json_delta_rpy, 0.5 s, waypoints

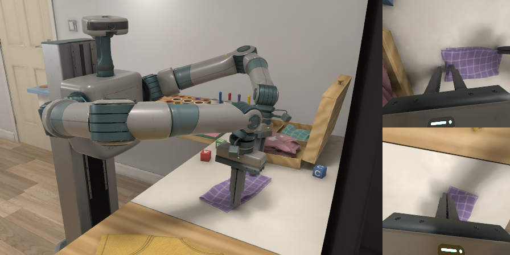R 647 -116 24, -7 0 -100, -100 0 7, 2. L 620 105 22, 1 -26 -97, 1 -97 26, 30. Base. Camera 980 -897 549, -49 80 -33, 85 52 -1

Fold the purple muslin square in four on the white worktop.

{"right": {"position": {"x": -1.5, "y": -1.2, "z": 4.4}, "rotation": {"roll": 3.7, "pitch": 0.2, "yaw": 0.0}, "grip": 0.04}, "left": {"position": {"x": 7.1, "y": 20.0, "z": 14.7}, "rotation": {"roll": 3.0, "pitch": -0.1, "yaw": -0.1}}, "base": {"forward": -0.3, "left": -0.1, "turn_left": 0.0}}
